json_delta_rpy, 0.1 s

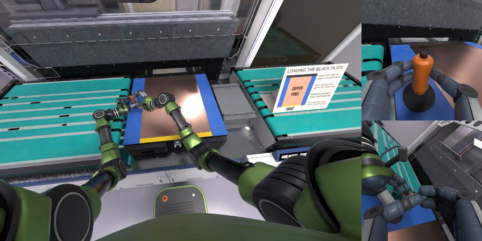R 683 220 300, 60 80 0, 46 -34 82, 0, tips 0 -6 129, 12 4 130, -12 4 130. L 748 263 219, 91 -39 -17, -39 -92 0, 22, tips 0 20 145, 12 -20 146, -12 -19 146. Base. Camera 106 -6 842, 56 -6 -83, -11 -99 0

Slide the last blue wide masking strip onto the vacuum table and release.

{"right": {"position": {"x": 8.3, "y": 6.2, "z": -1.0}, "rotation": {"roll": 2.6, "pitch": 6.0, "yaw": -2.4}}, "left": {"grip": 0.06}}
